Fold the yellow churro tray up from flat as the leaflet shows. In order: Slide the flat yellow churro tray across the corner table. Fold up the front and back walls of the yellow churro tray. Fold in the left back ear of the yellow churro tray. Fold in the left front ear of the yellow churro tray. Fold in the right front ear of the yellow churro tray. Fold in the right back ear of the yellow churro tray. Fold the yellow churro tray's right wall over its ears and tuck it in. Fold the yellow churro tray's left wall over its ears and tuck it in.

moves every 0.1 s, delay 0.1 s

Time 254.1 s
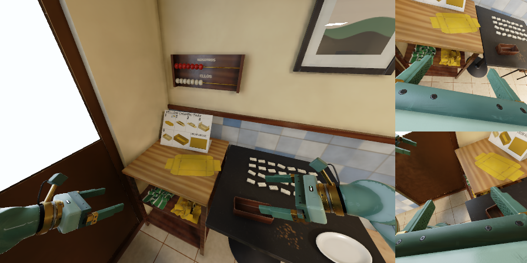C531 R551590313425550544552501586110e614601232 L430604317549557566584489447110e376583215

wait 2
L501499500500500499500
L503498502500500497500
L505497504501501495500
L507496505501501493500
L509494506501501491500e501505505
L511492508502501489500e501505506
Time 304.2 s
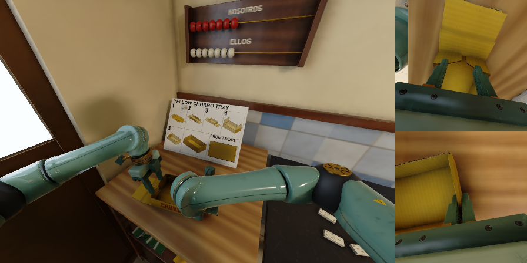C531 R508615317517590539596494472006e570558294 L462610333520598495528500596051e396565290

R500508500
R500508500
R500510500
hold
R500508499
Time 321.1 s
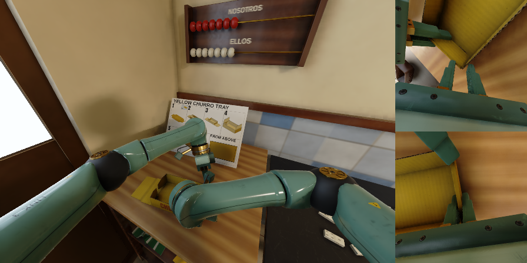C531 R507618315517589542596495471007e569560293 L511609332521587456498546589024e448558305

L499508497
L498509497
hold
hold
R501500502 L498510498
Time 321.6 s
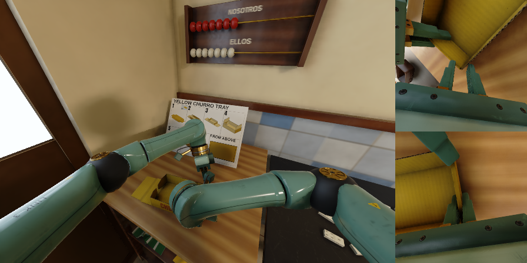C531 R507618316517589542596495471007e569560293 L511609332522586455498547588023e448559305

R501500502500500499500 L498512498
R501501502 L498513498
L498514498
hold
hold
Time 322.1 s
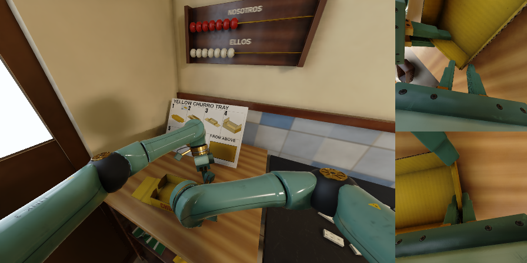C530 R507618316517589542596496471007e569561294 L511609333523586454498547588024e449559306

R500501502500500499500
R500501503500500500500
R499501503501500501500
hold
R499501503500500500500 L498514498
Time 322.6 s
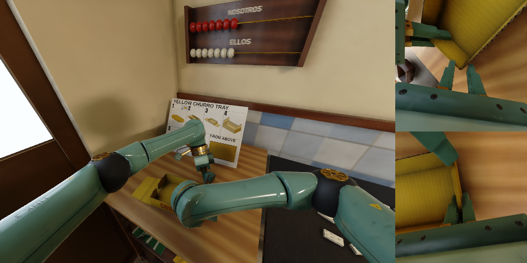C530 R507618316515589543596497471007e570561294 L511609333523586454498548588024e449559306

R499501503500500500500
hold
R499501503500499501500
hold
hold
R500500501 L499507499
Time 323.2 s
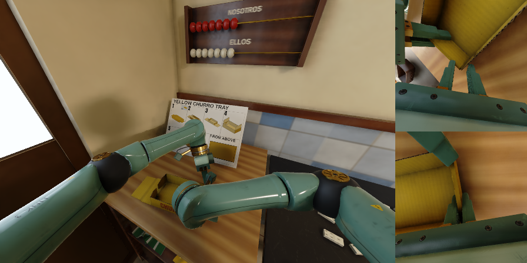C530 R507618316514589543596499471006e571561293 L511609333523586454498548588024e449559306

R500500501500500501506 L500501501
R500499500 L500493505
R500498499500499501496 L496487508502501501538
R500497499 L482484511506504499500
L465485512511507498500
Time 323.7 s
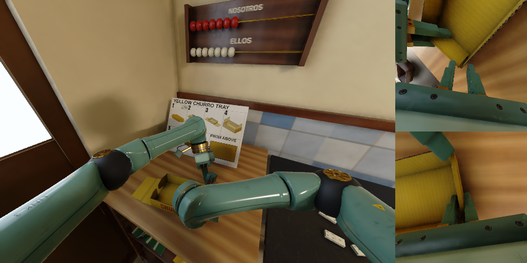C531 R507617315513589543596500471008e571561293 L511607334521587455498547588036e450557305

L454489508513508498500
L453494501513508498500
L452498495513509498500
L452499492513509498500
L452501490513509498500
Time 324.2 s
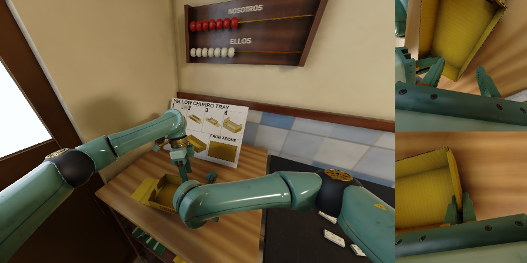C531 R507617315513589543596500472008e572561293 L489602336519594472512526596062e424557304

L453504490512509498500
L454510493512509499500
L457514496512508499500
L473511498507505499500
L490504499
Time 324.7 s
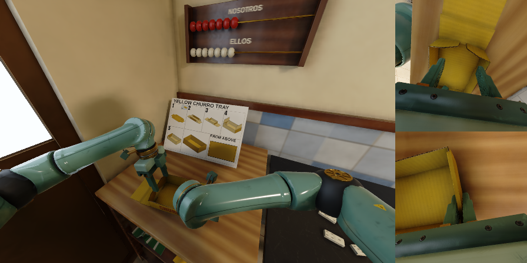C531 R507617315513589543596500472008e572561293 L465605333520598492528502596062e399562292

hold
hold
L500500499500500500500
hold
hold
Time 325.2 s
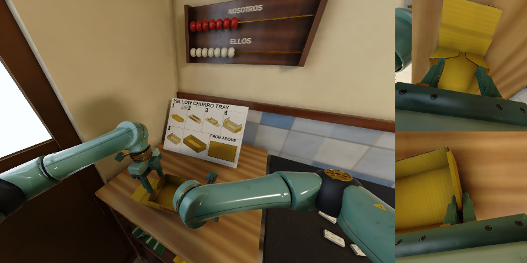C531 R507617316513589543596500472008e572561293 L463606333520598493529500596062e396563290

L500503498
L499507497
L499508498
L499506499
L500505499
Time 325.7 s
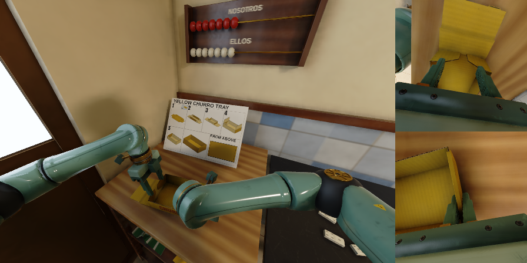C531 R507617316513589543596500472008e572561293 L462608332520598494529500596061e396564290

L500505499500500500492
L500505499
L500504499
L500504499
hold
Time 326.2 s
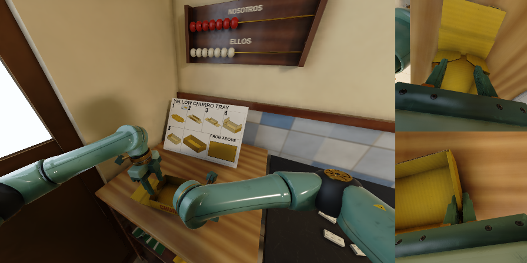C531 R507617316513589543596500472008e571561293 L462609332521598494530500596052e396565290

hold
R500493500
R500487501
hold
R500498500500500500497 L501504499
R500503500
R500504500
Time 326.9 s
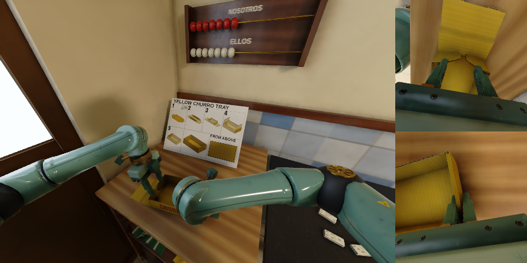C531 R507614316513589543596500472007e572559293 L462609332520598494530500596052e396565290

R500503500
R500504500
R499505500
R499506500500500500506
R499507500
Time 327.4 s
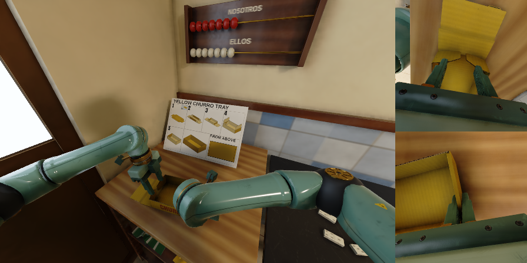C531 R507617316513589543596500472006e572560293 L462609332521598494530500596052e396565290

R499508500
R499508500
hold
hold
hold
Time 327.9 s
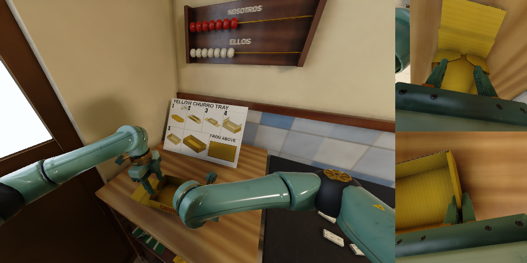C530 R507618316513589544596499472006e571561293 L462609333521598494530500596052e396565290

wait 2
R500503500500500500514
R500499500500500500503
R500491500
R500483500500500501493
hold
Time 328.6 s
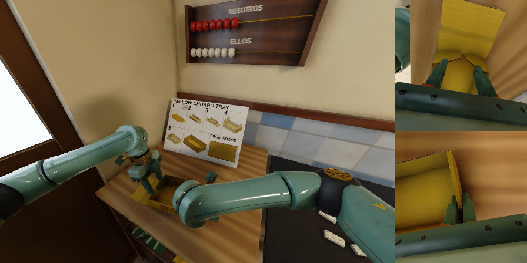C531 R507616316514589543596499472009e571560293 L462609332521598494530500596052e396565289

R500498500500500500496
R501505500
R501507500500500500497
R500507500500500500500
R500508500
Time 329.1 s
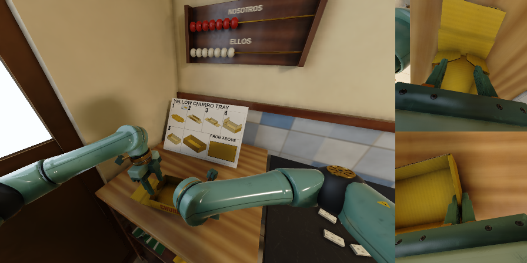C531 R507615316513589544596500472006e572559293 L462609332521598494529500596052e396565290

R500510500500500500497
R501513500500500500504
R501515499
R501515500
R501511500
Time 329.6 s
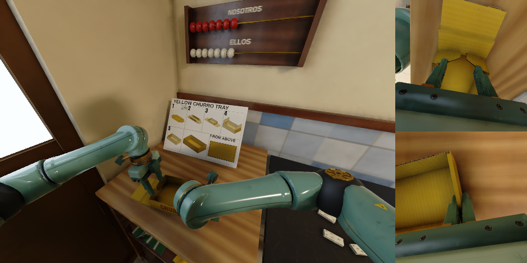C530 R507617316513589545596500472006e572561293 L462609333520598494530500596052e396565290

hold
hold
R501506500 L505503498
R501504500 L509502497
R501503500 L509494497
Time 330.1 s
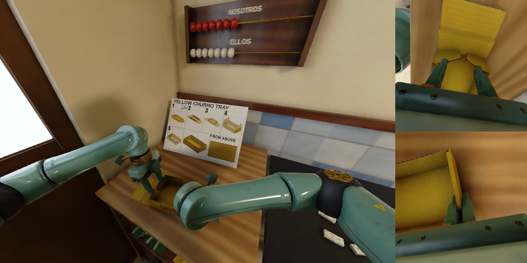C530 R507618316513589544596500472006e572561293 L463609332520598494529500596052e396565290

L505487498500501500494
L497488499501508500500
L489495500502515501500
L485500502502519501500
L485500502502519501500
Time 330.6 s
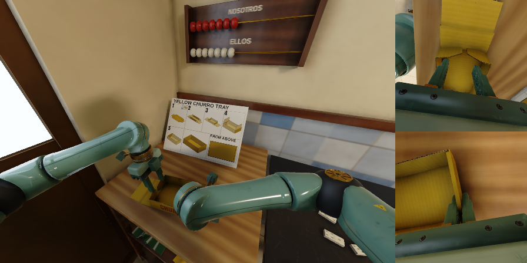C531 R507618316513589544596500472006e572561293 L463605331519598493540499592046e396563291

L485500502502519501500
L485500502502519501500
L485501502502519501500
L485501502502519501500
L485500503502519501500
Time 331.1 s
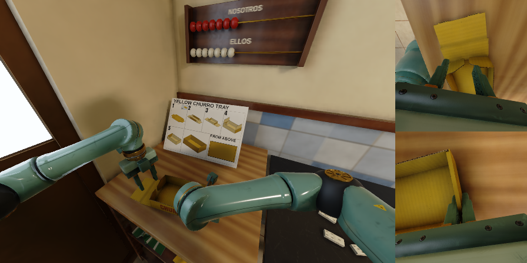C531 R507618316513589544596500472006e572561293 L455606332515598491569496572046e394563289

L485500503502519501500
L486501503502519501500
L485501502502519501500
L485501503502519501500e499506497
L486503503502519501500
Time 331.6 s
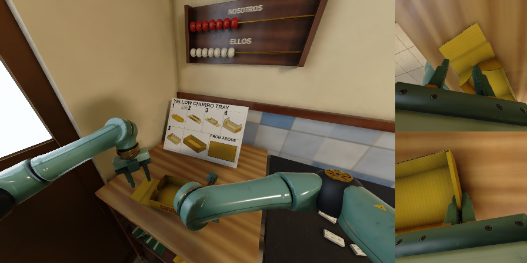C531 R507618316513589544596500472006e572561293 L447606334510599490590495544046e393564287

L487505504502519501500
L487505504502518501500
L487506505502519502500
L487507505502519501500
L488508505502519501500
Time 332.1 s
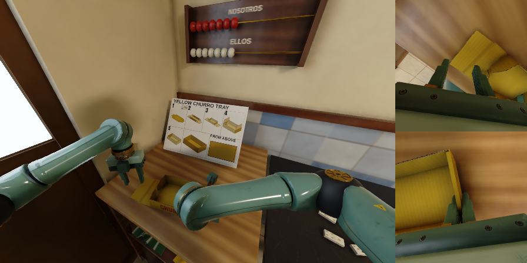C531 R507618316513589544596500472006e572561293 L440608336505599491599496510046e392567286

L488508505503519501500
L490509505503519501500
L490510505502519501500
L490510506502519501500
L490511506502519501500
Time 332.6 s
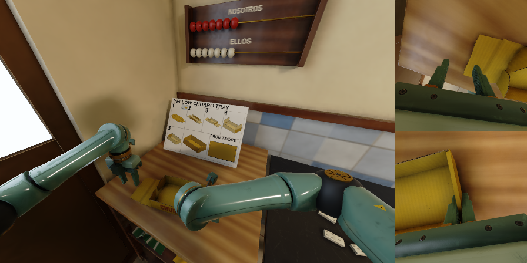C531 R507618316513589544596500472006e572561293 L434613339501600493597497475046e393572284

L491510506502519501500
L492510505502518501500
L495511503502511501500
L498511501
L500509500
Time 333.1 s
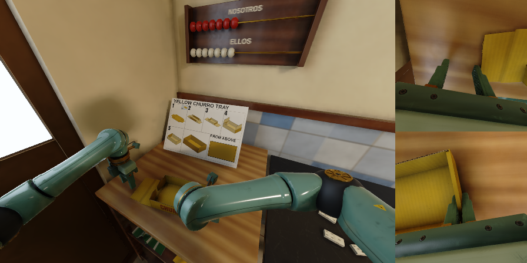C531 R507618316513589544596500472006e572561293 L429618341498600497585499447046e394577282

L501506500
L501504500
hold
hold
L501502499500499500500
R501504500 L503501498500497500500
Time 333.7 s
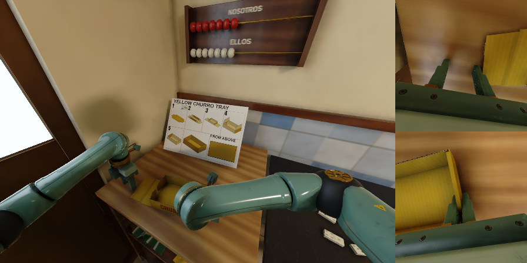C530 R507618316513589544596500472006e572561293 L429621342499600497585500447046e394579282

L506501497
L508500497
L507500498506500496500e497510490
L504499499513500492500
L503498498516500490500
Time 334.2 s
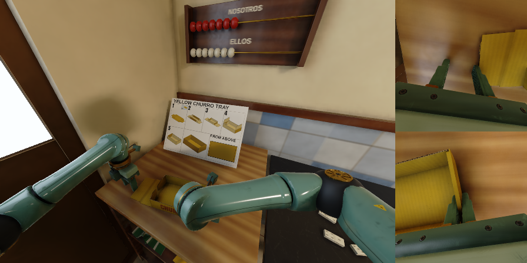C531 R507618316513589544596500472006e572561293 L431620341502600503586500449045e394580280

L503497499516500489500
R500504500499501500500 L503496500517500489500
L502495499516499490500
L502492497512493493500
L503489495507487496500
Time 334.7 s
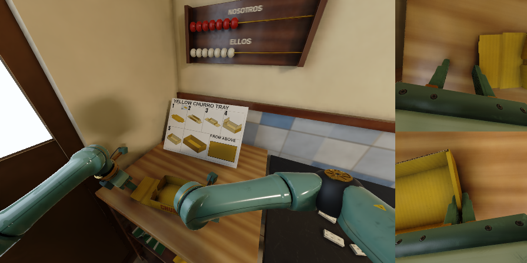C531 R507618316513589544596500472006e572561293 L431619340518593532587500451046e386587265

L506486493504483497500
L509485493502483498500
L513488493501489499500e504501506
L516491494
L519495494
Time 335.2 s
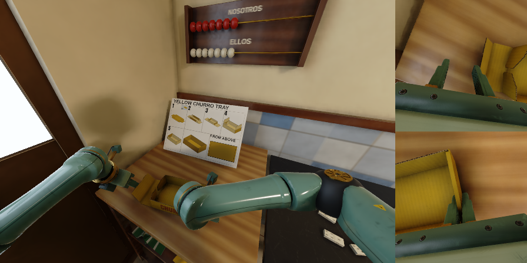C531 R507618316513589544596500472006e572561293 L435612337511590541596500473045e384586263

L520498494
L519501495
L516504496
L506510499
L496515501
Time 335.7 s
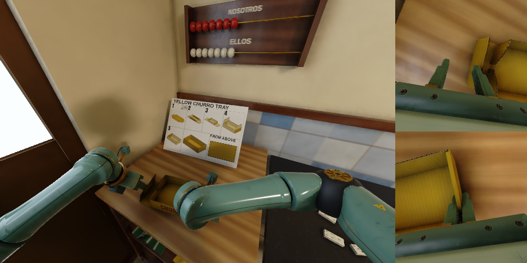C531 R507618316513589544596500472006e572561293 L444612335511591541596500473046e388588267

L492517502
L492515502
L495511502
L498508501
hold
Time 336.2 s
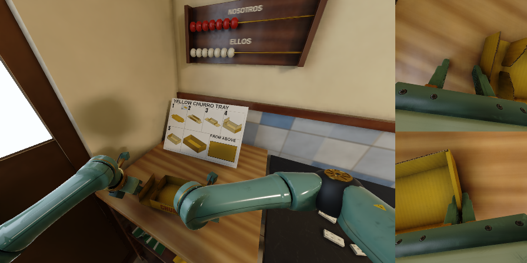C531 R507618316513589544596500472006e572561293 L441619336511591541596500473046e387590263

L501502500
hold
hold
L505500499e504504501
L509499498e506505503
L509495498e504502504
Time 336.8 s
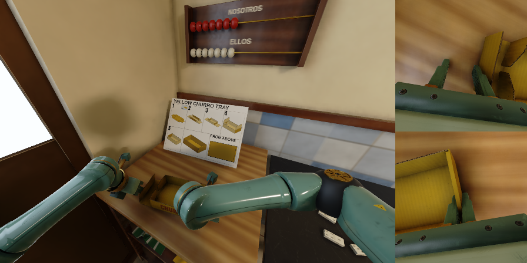C531 R507618316513589544596500472006e572561293 L442620335511591541596500473045e388591263

L508491498e502498505
Re500507498 L509488497e502497506
L510488497
L512488496499501496500
L514488496498501494500
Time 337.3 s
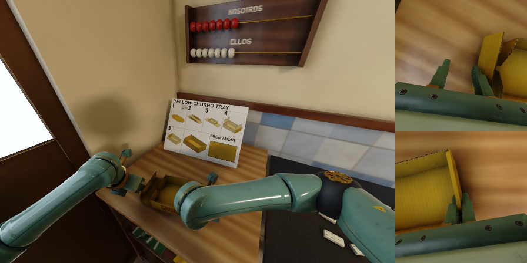C531 R508618316513589544596499471006e572562293 L444614335510591541596501473043e389590266

L514489496497501489500
L514490496495501485500
L514490496495501484500
L514487496496500485500
L515488495497500487500
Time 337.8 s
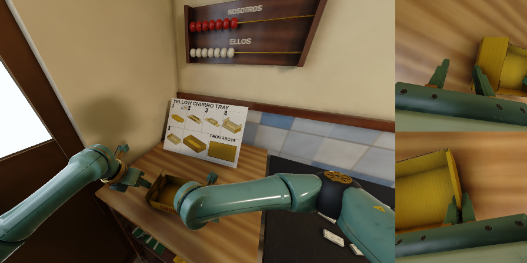C531 R507618316513589544596500472006e572562293 L450608333530589535594479473046e388588266

L517492495497500488500
L519498495497500490500e508510499
L519503495497500492500
L520507495498500494500
L518508495499500495500
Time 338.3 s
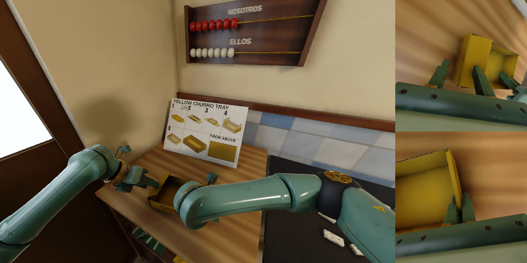C531 R507618316513589544596500471006e572562293 L459606330546584531589461475046e390591266

L512506496
hold
hold
hold
L503501500501500504493
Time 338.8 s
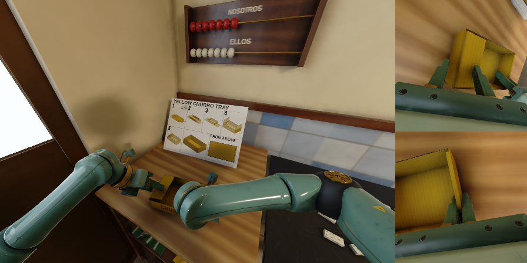C531 R507618316513589544596500471006e572562293 L464608329548582530587458475047e393594265

L506502499503501509500
L505505499504501514500
L501508500505500517493
L499510500505499519500
L499511500505500518493e513501513
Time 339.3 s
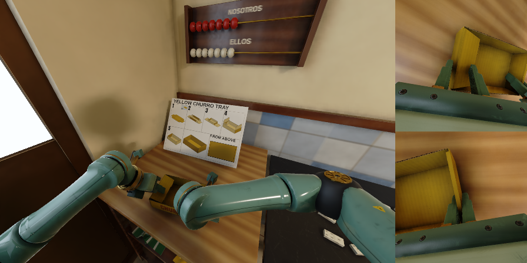C531 R507618316513589544596500471006e572562293 L465611329530589536594479473033e395593270

L498511501504500514500e512504508
L498512501503500510493e508504503
L495508502502500506500e502501500
L494504502500500502493e498500498
hold
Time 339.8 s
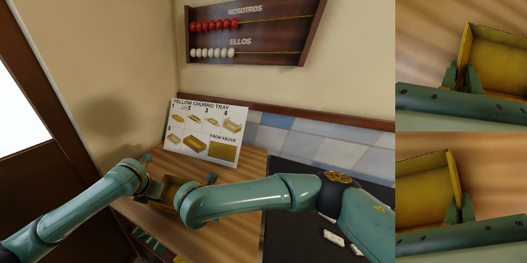C531 R507618316513589544596500471006e572562293 L464615329512590541596500472015e399593274

L497500501500500500497
hold
L498500501500500500496
hold
L499501500500500500497
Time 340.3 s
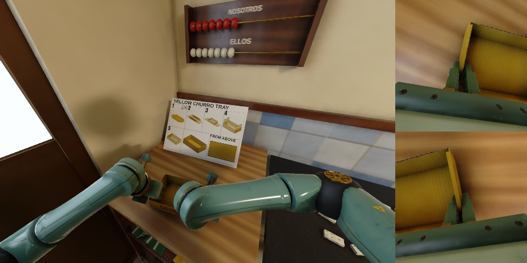C531 R507618316513589544596500471006e572562293 L463616329512591540596499472009e399593273

hold
L500501500500500500497
L500502500
L501504500
L501507500
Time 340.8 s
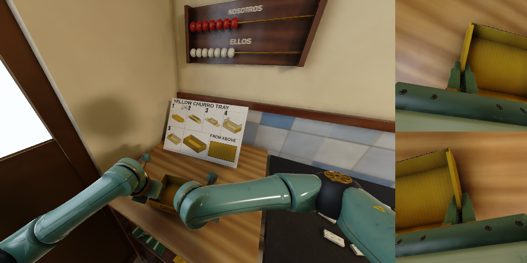C531 R507618316513589544596500471006e572562293 L462616330512591541596500472006e399593273

L501509500
L501512500499500500504
L501515500
L501516499
L501514499
